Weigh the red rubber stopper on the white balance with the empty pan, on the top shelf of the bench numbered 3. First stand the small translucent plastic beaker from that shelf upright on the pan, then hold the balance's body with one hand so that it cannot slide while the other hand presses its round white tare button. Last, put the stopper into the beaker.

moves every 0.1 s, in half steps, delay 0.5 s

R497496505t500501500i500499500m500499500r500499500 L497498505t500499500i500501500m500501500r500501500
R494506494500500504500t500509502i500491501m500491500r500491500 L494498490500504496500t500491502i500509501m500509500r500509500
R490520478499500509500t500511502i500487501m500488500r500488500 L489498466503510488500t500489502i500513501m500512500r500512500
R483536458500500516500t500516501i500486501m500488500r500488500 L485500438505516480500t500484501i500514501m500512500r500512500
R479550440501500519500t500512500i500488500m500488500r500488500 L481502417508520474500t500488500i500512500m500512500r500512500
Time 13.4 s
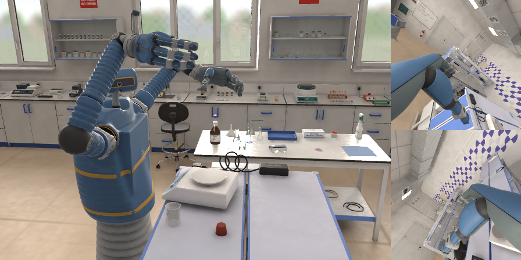C518 R497535578599512497497499400154t526483696i537667699m507668700r478668694e393607552 L532596711507528404400501493154t526517696i537333699m507332700r478331694e463593877

R477556431500498523500t500510500i500489500m500488500r500488500 L479502407507520472500t500490499i500512500m500512500r500512500
R478560430500498523500t500511500i500489500m500488500r500488500 L478502406508522470500t500489500i500511500m500512500r500512500
R476558433499500525500t500512500i500489500m500488500r500488500 L477500408506522469500t500488500i500512500m500512500r500512500e570508434
R478556439499500525500t500510500i500489500m500488500r500488500 L478500414506522469500t500488500i500512500m500512500r500512500
R478554441499500525500t500509500i500489500m500488500r500488500 L479500416505522471500t500490500i500511500m500512500r500512500
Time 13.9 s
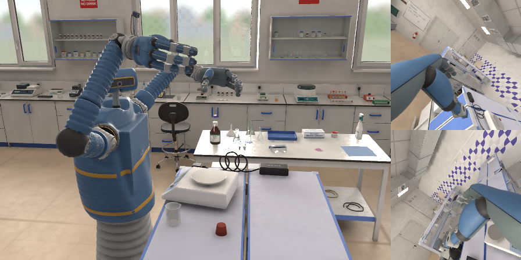C518 R495540573598519497497499400130t527498698i537652700m507655700r478655694e391609551 L531597703503530405400509500130t527502699i537348700m507345699r478344694e466591873

R479556440501502526500t500509500i500488500m500488500r500488500 L479498416504522470500t500490500i500512500m500512500r500512500
R477556436499502525500t500509500i500488500m500488500r500488500 L477500411505522471500t500490500i500512500m500512500r500512500
R479560432499502525500t500509500i500490500m500488500r500489500 L477500408505522471500t500491500i500512500m500512500r500512500
R477560431500502523500t500509500i500495500m500495500r500495500 L476500405505520471500t500491500i500512500m500512500r500512500
R479558432500502523500t500498500i500499500m500499500r500496500 L475500407504520470500t500491500i500513500m500512500r500512500
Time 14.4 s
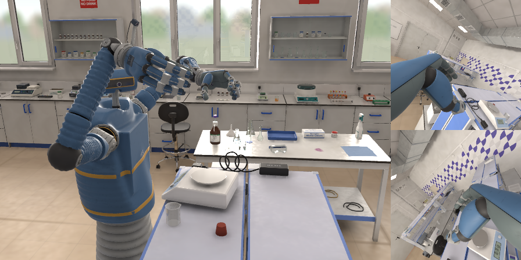C518 R490556556593538499499499400095t527513698i537634700m507636700r478636694e385619547 L526599680493538408407532520094t527485698i537367700m507364700r478364694e479589859

R480556435500500523500t500507499i500494499m500497499 L477498408504520470500t500490500i500513500m500512500r500512500
R480558435499500525500t500503500i500499500m500498500 L479498412504522470500t500490500i500506500m500511500r500511500
R480558438499500525500t500505500 L479498412505522471500t500490500i500505500m500505500r500505500
R481558436499502525500t500507499i500498500m500498500 L477500411505520471500t500494500i500501500m500501500r500504500
R480558435499502525500t500502500i500501500m500499500 L476498410504520470500t500493498i500507498m500503499
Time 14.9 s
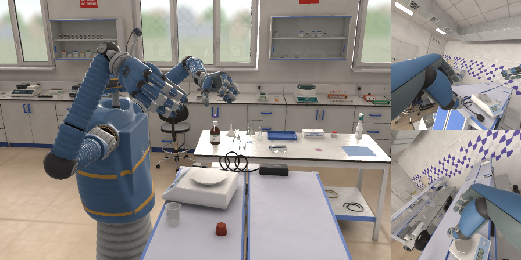C518 R486571540583555499499499400067t527527698i537619700m507620700r478621694e381626546 L521600659486547413423551539061t527471698i537386700m507383700r478383694e489587841

R480560435499502525500m499500500 L474498409504520470500t500497500i500501500m500502500
R480560435499502522500m500501500 L477498408504520470500t500494499i500504499m500502499
R481562436499502522500t500499500 L475498407504520470500t501484496i500507498m500503498
R481562436498502520500 L477498408504520470500t500498500i500500499m500501500
R482562439498500520500 L474498409504520470500t500492498i500503499m500503500e498504374
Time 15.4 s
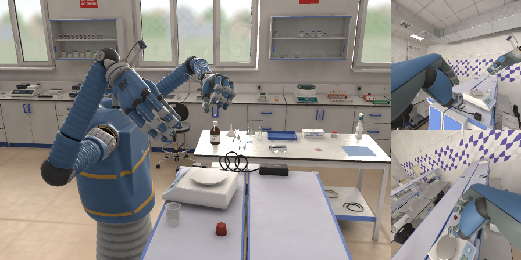C518 R481587524571571500501500400059t527533698i537616700m507618699r478619694e378632545 L516601637482556419446563556037t527458698i537396700m507394700r478395694e495585821

R482564443499500518500 L476498410504520470500t499508503i500494502m500497502e490506372
R483562446498502515500 L475496412504518470500i500495502m500498501e485510369
R483560453498502511500 L476498417504516472500
R486556460498502508500 L477496424503516474500
R486550469 L480496435501514478500
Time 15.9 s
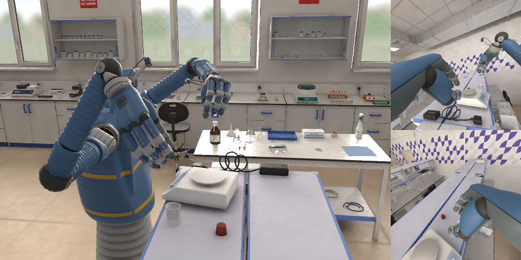C518 R476603508557582501501500400061t527532698i537618700m507618699r478619694e376636544 L511603615482565426474569568021t527447696i537402698m507398698r478396694e497584797

R488544477 L483496446499512481500
R491532488499500502500 L488496465498506487500
L493496484
hold
hold
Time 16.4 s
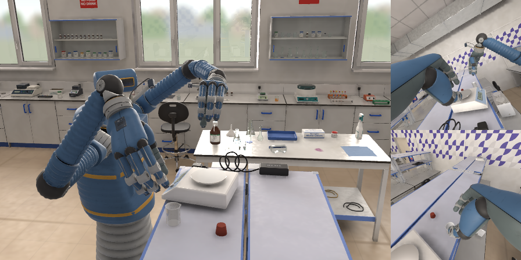C518 R473618495548588501501500400061t527532698i537618700m507618699r478619694e373643544 L506604595485573434502567574031t526453698i537397700m507396700r478396694e492583771

hold
R496496502 L495496504500500500500
L495498501
hold
R493496500
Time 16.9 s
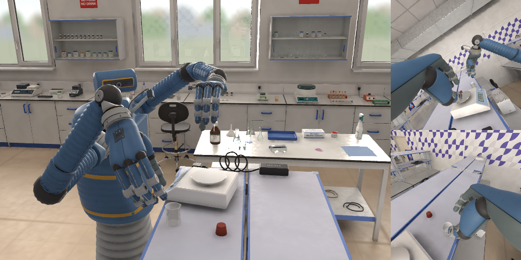C518 R471624492547588500501500400061t527532698i537618700m507618699r478619694e370647544 L505604588487574434510567574031t526453698i537397700m507396700r478396694e490586760

hold
hold
hold
hold
hold
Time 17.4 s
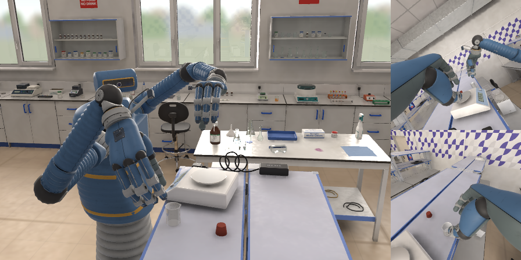C518 R471624492547588500501500400061t527532698i537618700m507618699r478619694e370647544 L505604587487574434510567574031t526453698i537397700m507396700r478396694e490586760

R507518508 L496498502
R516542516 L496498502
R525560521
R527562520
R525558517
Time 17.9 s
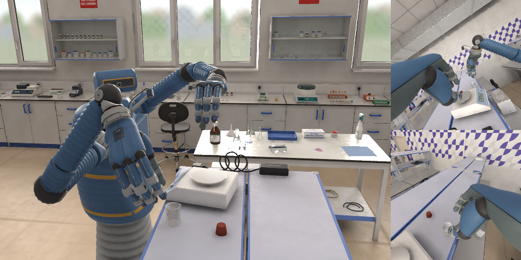C518 R471624492547588500501500400061t527532698i537618700m507618699r478619694e370647544 L505604588487574434510567574031t526453698i537397700m507396700r478396694e490586760

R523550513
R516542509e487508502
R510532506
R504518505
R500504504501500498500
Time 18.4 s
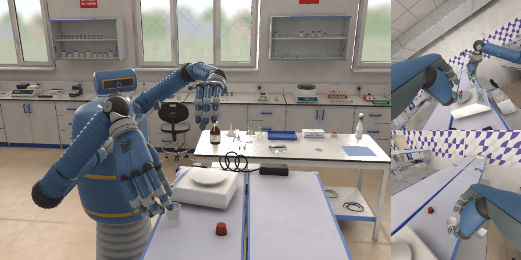C518 R476635494547588499500499400061t527532698i537618700m507618699r478619694e368652545 L505604588487574434510567574031t526453698i537397700m507396700r478396694e490586760

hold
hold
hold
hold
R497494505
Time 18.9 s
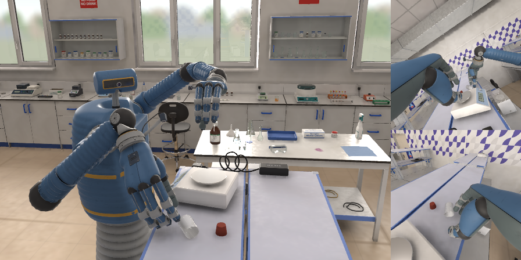C518 R480644495547588500501499400061t527532698i537619700m507618699r478619694e365655545 L505604588487574434510567574031t526453698i537397700m507396700r478396694e490585760

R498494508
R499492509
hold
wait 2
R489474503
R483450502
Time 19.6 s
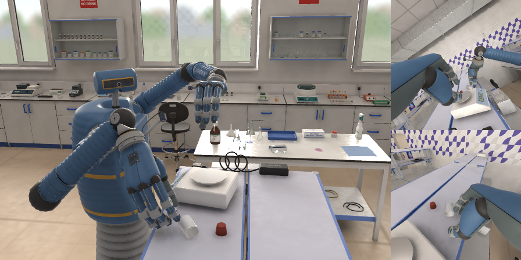C518 R480644496547588500501500400061t527532698i537619700m507618699r478619694e365655545 L505604588487574434510567574031t526453698i537397700m507396700r478396694e490585760

R484434500
R493436500
R499458502
hold
hold
hold
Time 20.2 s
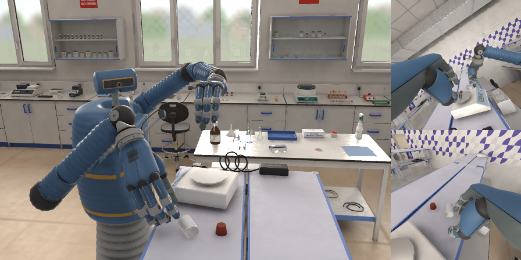C518 R479640496547588500501500400061t527532698i537619700m507618699r478619694e366654545 L505604588487574434510567574031t526453698i537397700m507396700r478396694e490585760

R495496504
hold
hold
hold
R497494505
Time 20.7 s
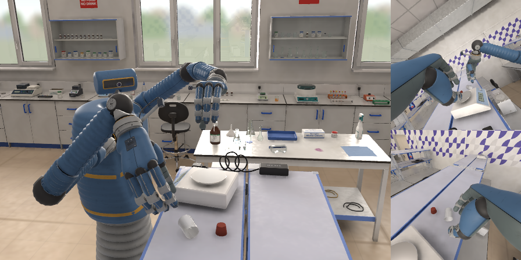C518 R479632495547588500501500400061t527532698i537619700m507618699r478619694e369649545 L505604588487574434510567574031t526453698i537397700m507396700r478396694e490586760

hold
hold
hold
Rt500498501i500502501m500499500
R497494505t500488502i498514503m500487494r500491497
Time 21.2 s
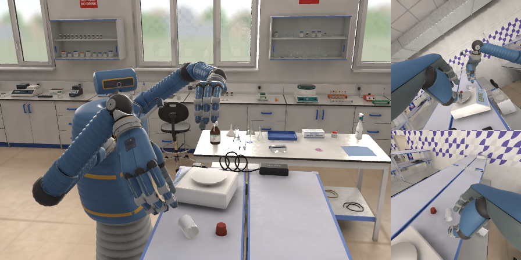C518 R478632495547588500501500400061t527532698i537619700m507618699r478619694e369649545 L505604588487574434510567574031t526453698i537397700m507396700r478396694e490585760

Rt500473502i495528502m501465468r500469479
Rt500460499i491541498m503455438r502451449
Rt501467498i492529496m503468431r503457428
Rt500476496i495519495m502488456r503477442
hold
Rm500500495r501498489
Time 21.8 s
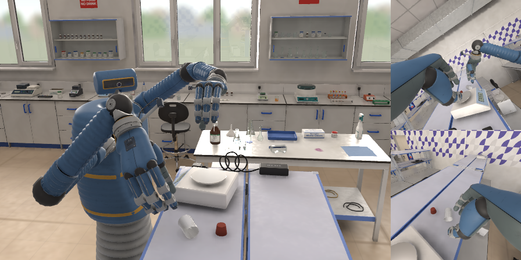C518 R478632495547588500501500400068t526525699i536627702m507610696r478614692e369649545 L505604588487574434510567574031t526453698i537397700m507396700r478396694e490585760

Rr500501492
hold
R499496506500504500500t500508502i499492501
R500496504500510500500t500512502i499488500
R502496504498516499500t500514502
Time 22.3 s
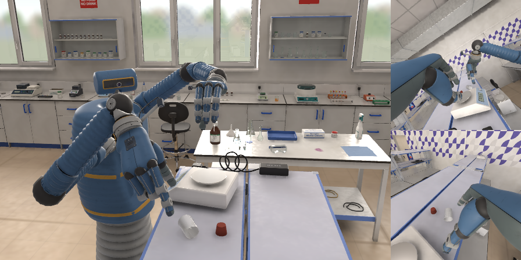C518 R478632495547588500500500400107t526483696i527661699m510570622r482563613e369649545 L505604588487574434510567574031t526453698i537397700m507396700r478396694e490585760

R504498505498520499500t500512500i500498498
R506498506498524499500t500510500i500494499
R507498504498526499500t500510499i500488500
R507498504498528499500t500511500
R507498504500528500500t500511500i500489500
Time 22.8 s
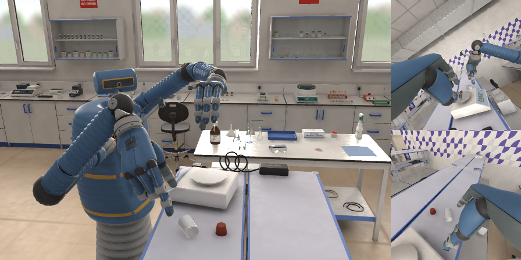C518 R478632495547588498496500400092t527492698i526649702m510570620r481564606e369649544 L505604588487574434510567574031t526453698i537397700m507396700r478396694e490585760

R507498504498526499500t500511500i500488500
R507498504498526499500t500510500i500488500
R505500503498526499500t500510500i500488500
R507498504499528497500t500510500i500495500
R507498504500524500500t500509500i500495500
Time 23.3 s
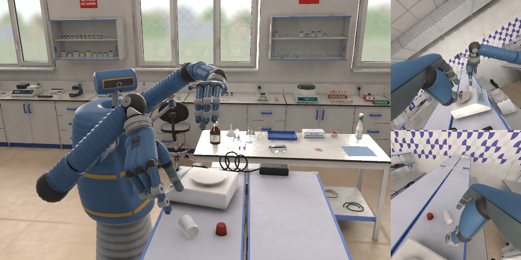C518 R480633494547587487476499403069t527509698i526638700m510570620r481564606e373646544 L505604588487574434510567574031t526453698i537397700m507396700r478396694e490585760

R506496506500516500500t500498500i500499500
R502496504500510500500t500505499i501489499m500500498r500501498e514472504
R499496502500510500500t500502500i500496500m501500500r500501500e505474503
R498496503500510500500t500506500r500500501e502468504
R498496503500510500500t500510499i500493499m500500499r500500499e504464505
